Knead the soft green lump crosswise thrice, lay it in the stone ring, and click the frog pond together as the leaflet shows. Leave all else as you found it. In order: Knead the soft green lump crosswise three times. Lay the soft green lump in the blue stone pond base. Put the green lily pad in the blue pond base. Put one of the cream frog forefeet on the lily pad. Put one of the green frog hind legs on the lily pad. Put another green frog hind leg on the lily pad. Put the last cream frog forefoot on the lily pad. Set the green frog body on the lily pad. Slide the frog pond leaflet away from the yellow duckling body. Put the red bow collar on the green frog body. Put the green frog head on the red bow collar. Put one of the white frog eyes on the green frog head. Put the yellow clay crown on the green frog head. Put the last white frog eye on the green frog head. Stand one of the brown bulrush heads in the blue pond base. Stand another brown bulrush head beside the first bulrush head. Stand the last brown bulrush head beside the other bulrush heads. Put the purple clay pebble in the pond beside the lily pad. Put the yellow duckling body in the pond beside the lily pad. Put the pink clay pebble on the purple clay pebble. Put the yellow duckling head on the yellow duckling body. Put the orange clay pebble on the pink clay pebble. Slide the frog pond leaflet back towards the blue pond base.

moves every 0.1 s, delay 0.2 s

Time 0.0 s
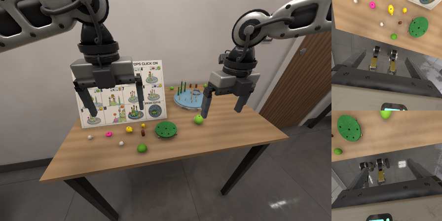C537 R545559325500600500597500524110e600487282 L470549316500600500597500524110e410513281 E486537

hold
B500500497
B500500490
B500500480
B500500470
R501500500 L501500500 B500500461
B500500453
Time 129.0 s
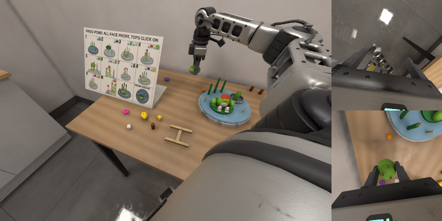C547 R542574387499600501487501401045e586529330 L388571249500600500511500599110e386525177 E460547

R527480451499502500500
R528487451499503500500
R528496450499503500500
R525504454499503500500
R521510462
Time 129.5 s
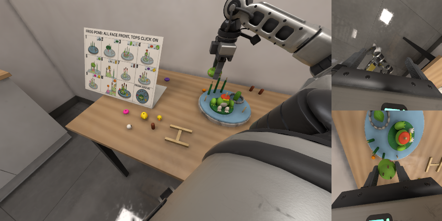C547 R557566361500600502483502402045e605532311 L388571249500600500511500599110e386525177 E460547

R514513473498501500500
R509513483
R505509492
R502504497
hold
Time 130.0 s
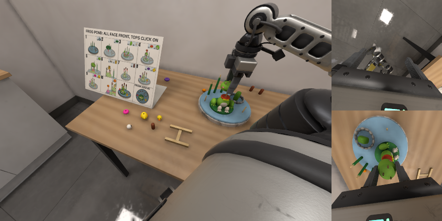C547 R564571347500600500481500402045e612534297 L388571249500600500511500599110e386525177 E460547

hold
R501501500
R501503501
R502504501
R502504501
R501505500
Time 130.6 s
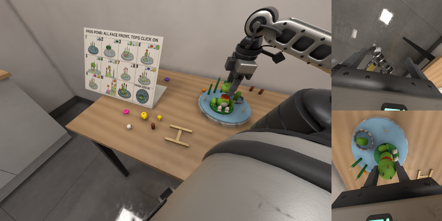C547 R564573347500600500481500402045e613534296 L388571249500600500511500599110e386525177 E460547

R500506500
R499505500
R499506500
R499506500501500500500
R500506500
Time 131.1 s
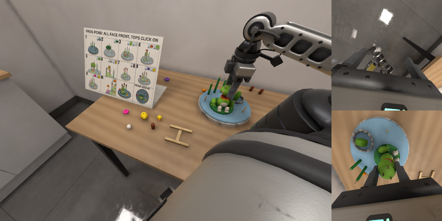C547 R565575347500600500481500402045e613534296 L388571249500600500511500599110e386525177 E460547

R499505500
R499506500
R499508500
hold
R499505500499500500500
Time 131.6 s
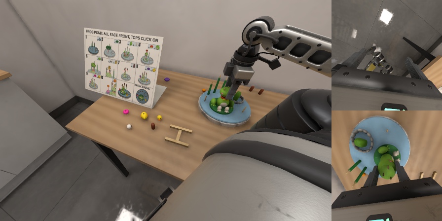C547 R565577348500600501480501402045e613534295 L388571249500600500511500599110e386525177 E460547

R499503500
R499501500
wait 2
R499502500
R499503500
R499505500
R499508500
R499508500
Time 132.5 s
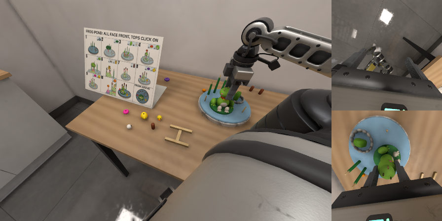C547 R565578347500600501480501402045e613533295 L388571249500600500511500599110e386525177 E460547

hold
hold
R499503500
R499501500
R499500500
hold
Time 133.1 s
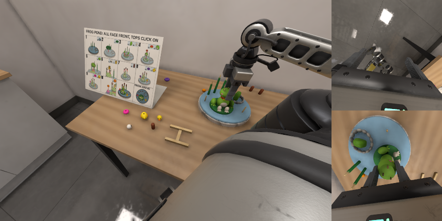C547 R565578347500600501480501402045e613533295 L388571249500600500511500599110e386525177 E460547

hold
R499500500500500500514
R499500500500500500506
hold
hold
R500494500
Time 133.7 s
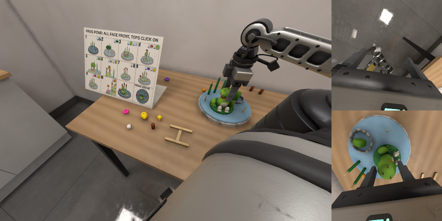C547 R565578347500600501480501402051e613533295 L388571249500600500511500599110e386525177 E460547

R500484500
R494476499500497500500
R484473497500493500500
R472480493500487500500
R460495490500482500500
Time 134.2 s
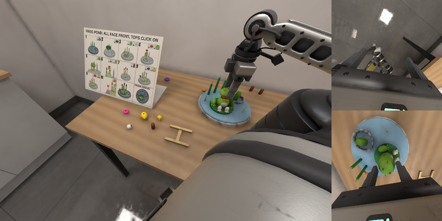C547 R563571347500600501484501401051e612533298 L388571249500600500511500599110e386525177 E460547

R453506489499479500488
R452510489499478500500
R452511489500477500500
R452511489500477500500
R452511489500478500500
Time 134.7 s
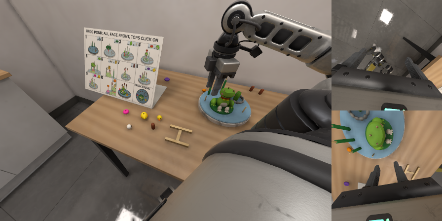C547 R540570342500600500520500402039e602530315 L388571249500600500511500599110e386525177 E460547

R452510489500478501500
R452510488500478501500e462498531
R452511489500478500500e458498530
R452511489500478500500e456498527
R452510489500478501500e453503524
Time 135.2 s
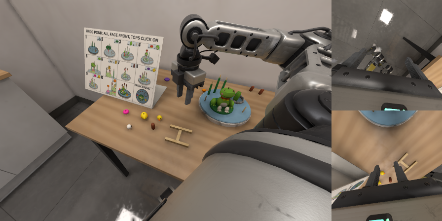C547 R513577335500600501559500419039e582530333 L388572249500600500511500599110e386525177 E460547

R452510489500478501500e451504520
R453511489499478500500e450503516
R452510489500478500500
R452510489500478501500
R457511489500480501500
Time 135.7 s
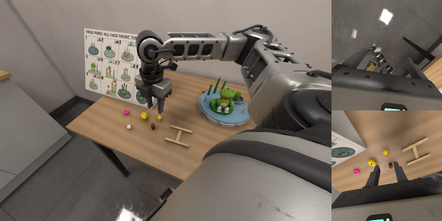C547 R487582329501600500587499451039e554532344 L388572249500600500511500599110e386525177 E460547

R464511491500483500500
R472510494500487500500
R480509496500491501500
R489506497500495501500
hold
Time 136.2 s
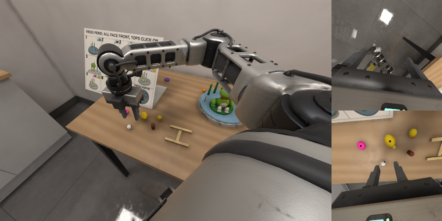C547 R467588325501600500598499481039e535535344 L388572249500600500511500599110e386525177 E460547

R499500500
hold
hold
R500500500500493500494
R500501499500486500500
R499502499500480500500
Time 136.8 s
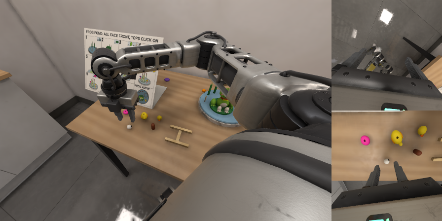C547 R465589324500600500599500488039e534535344 L388572249500600500511500599110e386525177 E460547

R499505499500478500500
R500514499500486500500
R500522499500495500500
R500522500
R500518500
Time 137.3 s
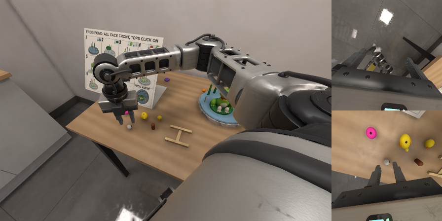C547 R465595324500600501599500515033e534538343 L388572249500600500511500599110e386525177 E460547

R500512500
R500508500
hold
R500501500500500500475
hold
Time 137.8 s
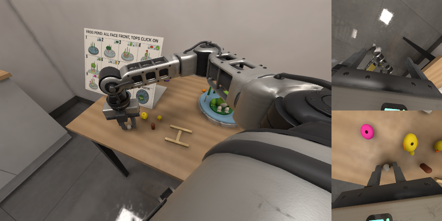C547 R464601324500600500599500515033e533541343 L388572249500600500511500599110e386525177 E460547

hold
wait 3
R500490500
R501478500500501500500
R507469502500504500500
R516467504500509500500
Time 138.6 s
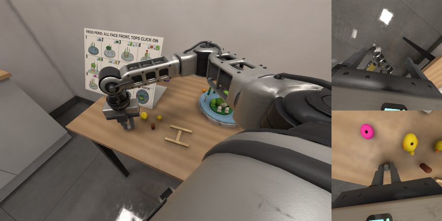C547 R464598324500600501599500515018e534539343 L388572249500600500511500599110e386525177 E460547

R527473507499517500500
R537481509499523500500e539488501
R542487510500525500500
R542489510500526500500
R542490510499526499500
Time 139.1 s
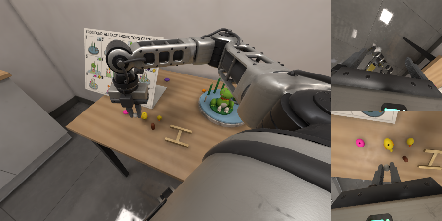C547 R478584327499600500599501486018e551532344 L388572249500600500511500599110e386525177 E460547

R542489511500526499500
R542489511500526499500
R542489510500526500500
R542489510500526500500
R542490510500526499500
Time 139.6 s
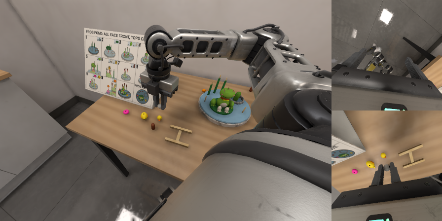C547 R501578333499600500580501441018e576530337 L388572249500600500511500599110e386525177 E460547

R542490510499526499500
R542489510499526499500
R542489511500525500500
R542489511500525500500
R542489510500526499500
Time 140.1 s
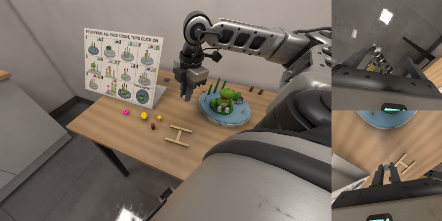C547 R524572338500600499542500409018e596530322 L388572249500600500511500599110e386525177 E460547

R542489510500526499500
R542490510500526499500
R541491510500525499500e516506475 Le500499500
R536494509500522499500 Le499504501
R529497508500518500500
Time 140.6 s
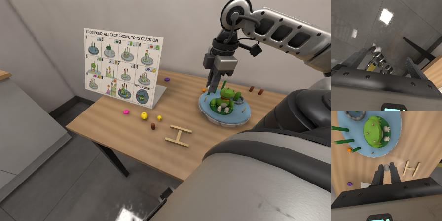C547 R548566344500600499494499400018e608531307 L388572249500600500511500599110e386525177 E460547

R521503505500513500500
R514507503500508499500
R506505502500504499500
R501502501
hold
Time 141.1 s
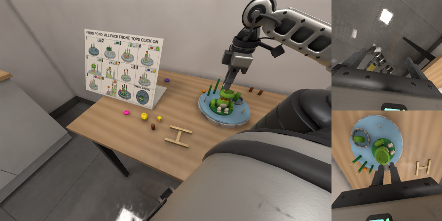C547 R560568347500600499468499405018e611532300 L388573249500600500511500599110e386527177 E460547

hold
hold
R500502499
R499504499501499500500
R499505500
R500506500
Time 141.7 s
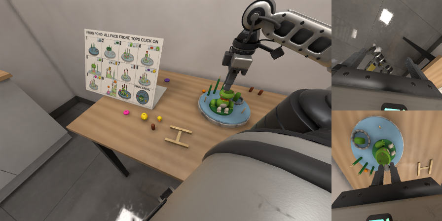C547 R560569347500600500468500405018e611532299 L388573249500600500511500599110e386527177 E460547

R501506500
R500505500
R500505500
R500506500
R500506500
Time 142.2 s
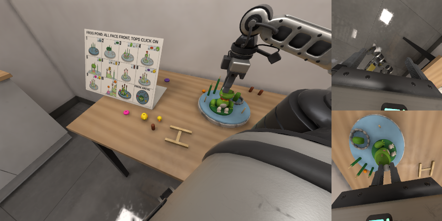C547 R560572347500600500468500405018e612532299 L388573249500600500511500599110e386527177 E460547

R500505500
hold
hold
R500502500
R500500500
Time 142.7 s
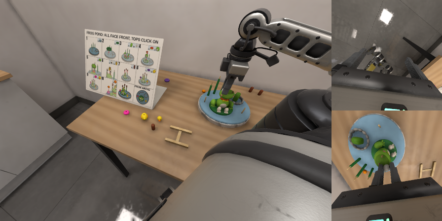C547 R560573347500600501468501405018e612532298 L388573249500600500511500599110e386527177 E460547

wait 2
E498499
E483492
E461480
E446471
E450473
hold
